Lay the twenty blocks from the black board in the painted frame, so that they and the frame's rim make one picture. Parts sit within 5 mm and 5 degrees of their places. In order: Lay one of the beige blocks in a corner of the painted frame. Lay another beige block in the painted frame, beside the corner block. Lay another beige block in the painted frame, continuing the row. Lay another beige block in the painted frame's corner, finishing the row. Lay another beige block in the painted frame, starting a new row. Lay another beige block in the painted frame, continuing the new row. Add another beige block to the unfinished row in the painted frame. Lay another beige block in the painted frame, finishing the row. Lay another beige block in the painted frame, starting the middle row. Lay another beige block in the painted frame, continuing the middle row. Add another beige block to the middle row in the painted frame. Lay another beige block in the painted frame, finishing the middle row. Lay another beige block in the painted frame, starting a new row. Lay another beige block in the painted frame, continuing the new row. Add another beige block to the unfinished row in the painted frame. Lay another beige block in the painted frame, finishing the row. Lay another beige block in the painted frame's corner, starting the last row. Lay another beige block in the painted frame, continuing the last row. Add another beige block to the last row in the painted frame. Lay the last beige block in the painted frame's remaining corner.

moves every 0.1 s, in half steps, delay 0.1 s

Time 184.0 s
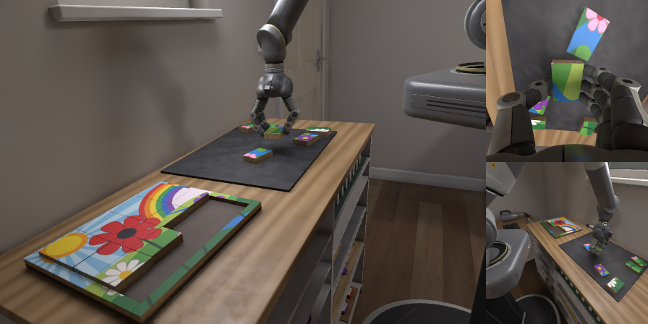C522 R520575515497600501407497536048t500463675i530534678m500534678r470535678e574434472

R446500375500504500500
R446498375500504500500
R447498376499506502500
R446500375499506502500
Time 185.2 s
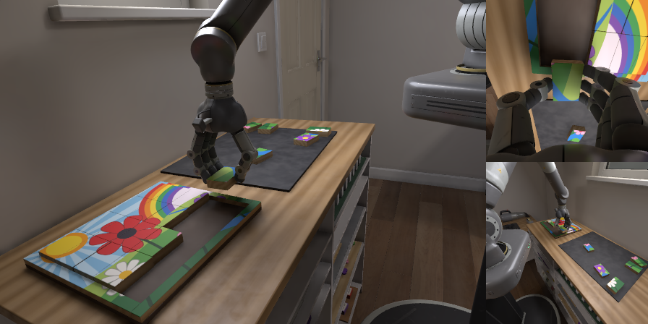C522 R481576428497600502412497548048t500463675i530534678m500534678r470535678e558441427

R449510385499504502500e477550433
R457514406e480546443
R470514430499502502500e485538464
R483512465499502502500e490524483
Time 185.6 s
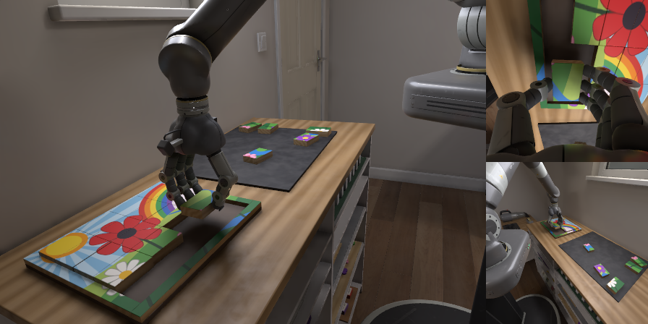C522 R471579405497600502414497550048t500463675i530534678m500534678r470535678e553451413

R494510488e495512494
R498506499e497502500
Re499500502
hold
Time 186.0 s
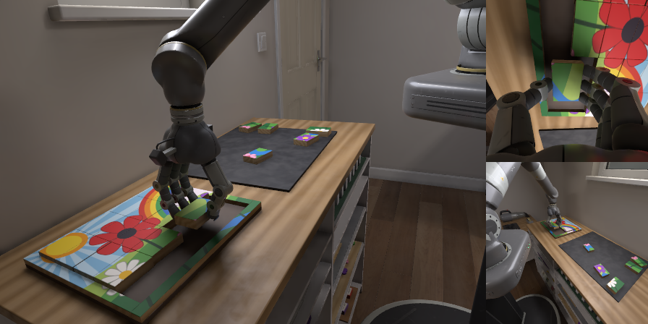C522 R469581401497600502414497551048t500463675i530534678m500534678r470535678e552455410

hold
hold
R502506501502502501500
R502514501502504501500
R502528501
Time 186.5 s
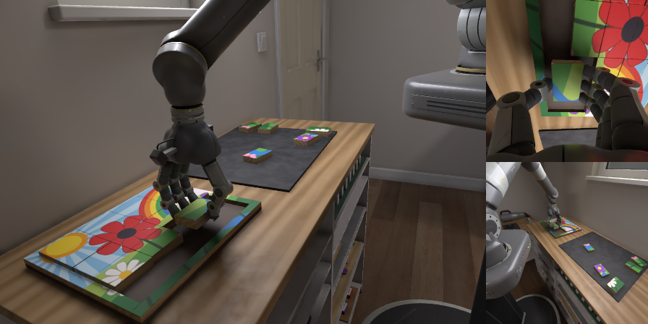C522 R469581402496600502414496551048t500463675i530534678m500534678r470535678e552455410

R498536499
R496530495
R496518492
hold
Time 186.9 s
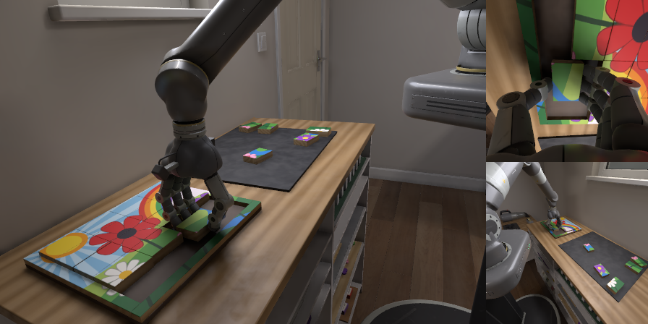C522 R469588401497600502415496553048t500463675i530534678m500534678r470535678e550459409

R500502500
hold
hold
R500500500502500501500t500518496i500490498m500489498r500489498
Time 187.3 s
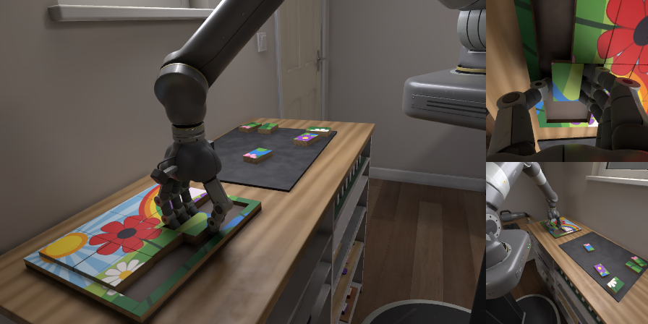C522 R468589401496600502415496552048t500463675i530534678m500534678r470535678e549460409

R501500498503500502500t500506499i500497499m500496499r500496499
R503496500504500505500t500499500i500501500m500501500r500501500
R503494500506500509500t500498500i500502500m500502500r500502500
R504488498511500516500t500497500i500503500m500503500r500503500
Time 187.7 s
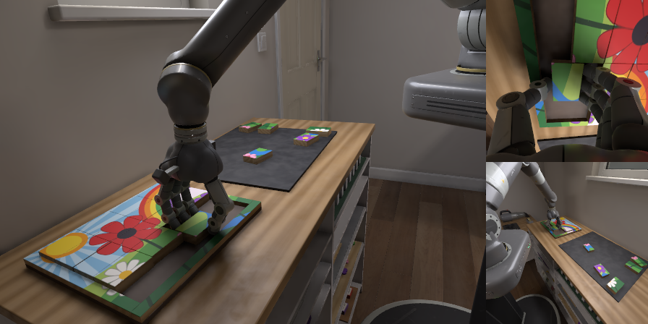C522 R469588401494600504415493552050t500462676i530535678m500535678r470535678e550459407

R505484496513500520500t500496500i500504500m500504500r500504500
R502488497508500516500
R496496502504500508500t500497500
R486500512
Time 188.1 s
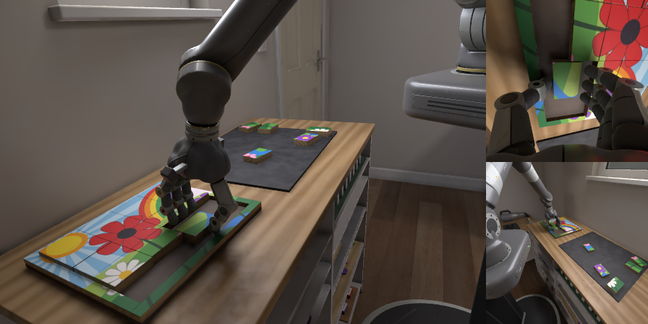C522 R469586400482598511417479551056t500459676i530539678m500539678r470539678e556454401

R475500514t500499500i500501500m500501500r500501500
R473500517
R473500517t500501500m500501500
R480498513
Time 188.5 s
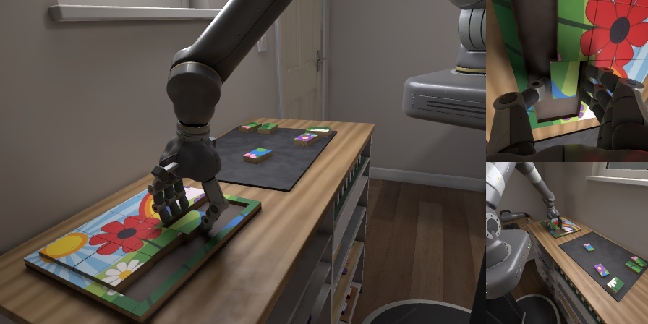C522 R463586404482598512417478551059t500457676i530540678m500540678r470540678e554457402

R491500506
R496498502
hold
hold
hold
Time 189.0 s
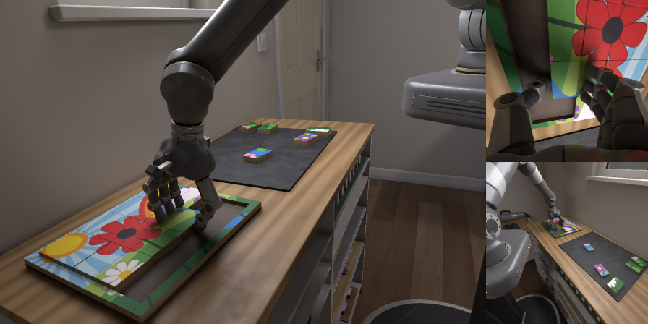C522 R461586405482598512417478551059t500458676i530540678m500540678r470540678e552458403

R500494500t500493500i500507500m500507500r500507500
R502488501
R503474502500502500500i500506500
R505462506500506500500t500496500
R517458525500518500500t500498500
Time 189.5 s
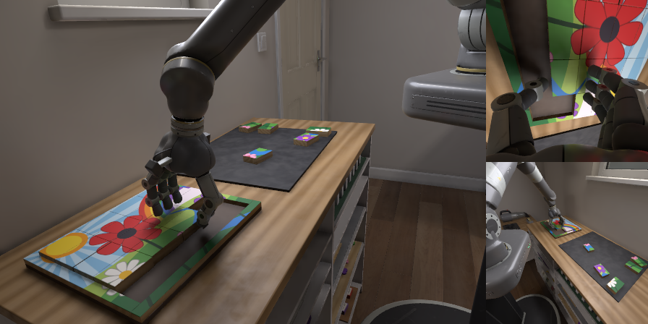C522 R462583405482598512417478552071t500452676i530546678m500546678r470546678e553456404

R531464545500534497500
R546480566498550496500
R556492582497562498500
R561498590497568498500
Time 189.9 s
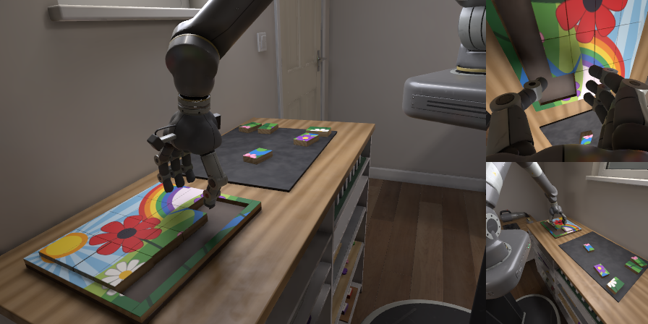C522 R468576414486598515433479571073t500451676i530547678m500547678r470547678e558450404

R564498592497570498500
R563500594497570498500
R563500594497570498500
R563498594497570498500
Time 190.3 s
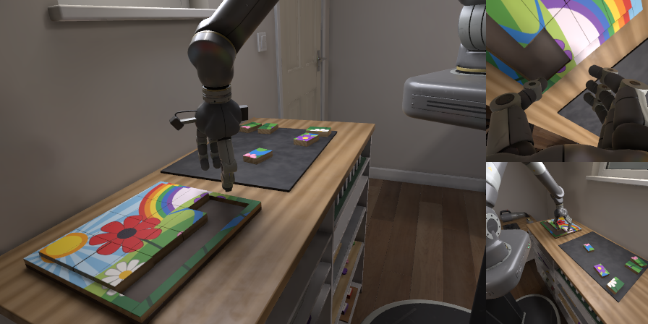C522 R482575435496598517478482596073t500451676i530547678m500547678r470547678e560445407

R563498594497570500500
R563500594497570500500
R564500592497568500500
R564500595497568500500
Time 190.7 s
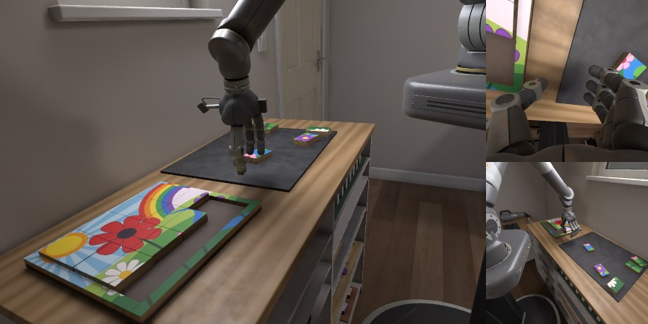C522 R496575456504599514532486594073t500451676i530547678m500547678r470547678e561442413

R563498594497570500500
R564498595498570503500
R565500593498568503500
R564500595499568502500
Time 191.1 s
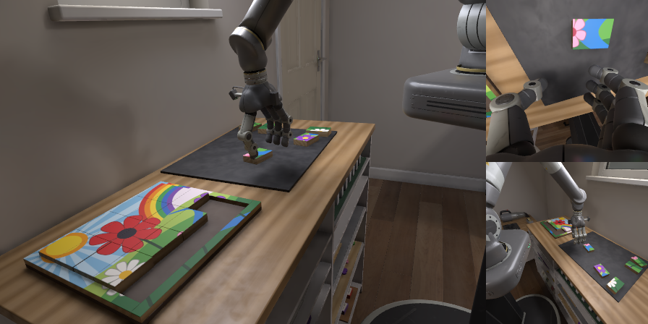C522 R510575476508599508576489564073t500451676i530547678m500547678r470547678e559441421

R564500595499570502500
R565500593499570504500
R565498593499568504500e485512544
R565500593500568503500e482518544
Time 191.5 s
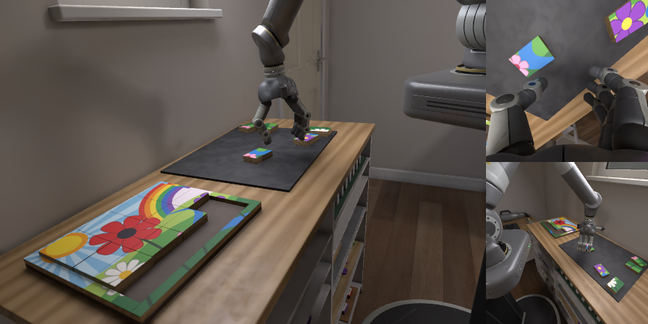C522 R525575497508600501599492515073t500451676i530547678m500547678r470547678e557442432

R564504592502568504500
R564506592502568504500
R562510588502566504500
R550514574503554502500
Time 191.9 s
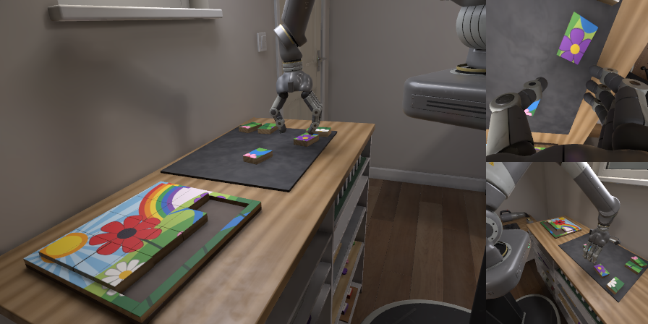C522 R539576518505600498592495462073t500451676i530547678m500547678r470547678e554446443

R538516553502540501500
R521514528502522501500
R508510513503508500500
R502506504
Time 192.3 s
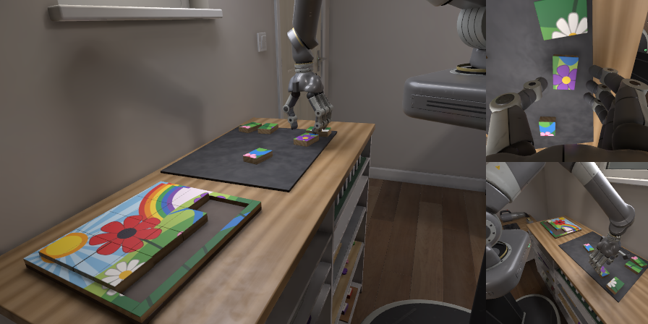C522 R548579530502600498576497435073t500451676i530547678m500547678r470547678e551451453

R500504500
hold
hold
hold
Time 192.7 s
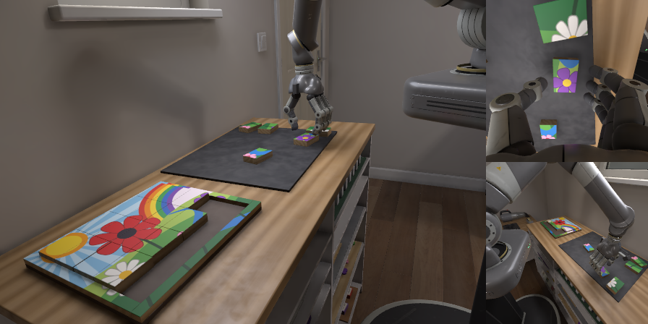C522 R548580531503600498575497434073t500451676i530547678m500547678r470547678e550452453

R498506499499500502500t500505500i500495500m500495500r500495500
R497516500
R499530502t500505500i500495500m500495500r500495500
R497538500t500505500i500495500m500495500r500495500
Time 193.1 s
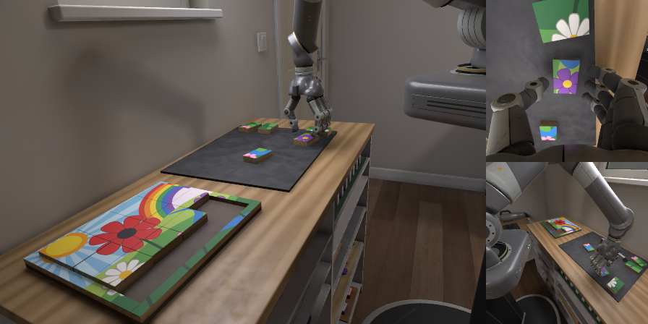C522 R548583531502600498575497434066t500454676i530543678m500543678r470543678e550453454

R498532499t500505500i500495500m500495500r500495500
R500520500t500505500i500495500m500495500r500495500
Rt500505500i500495500m500494500r500494500
R501502498t500505500i500495500m500494500r500494500
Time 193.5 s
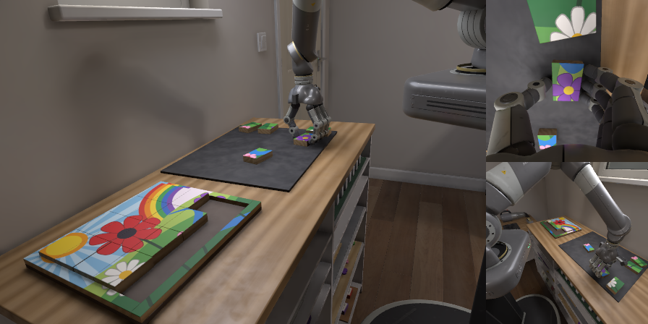C522 R547589531502600498575497434055t500459676i530538678m500538678r470538678e548457456

Rt500505500i500495500m500494500r500494500
Rt500499500i500499500m500499500r500499500
Rt500509498i500496499m500495499r500496499
Rt500519495i500492498m500491497r500491497
Rt500526492i500488497m500487496r500487496
R502494501
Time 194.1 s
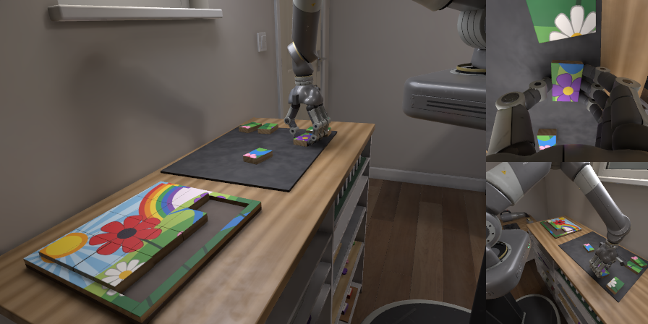C522 R547589531502600498575497434048t500462675i530534678m500534678r470534678e548457456

R502484501t500525493i500487497m500486497r500487497
R500464500
R497448498500498500500
R489446484498486499500
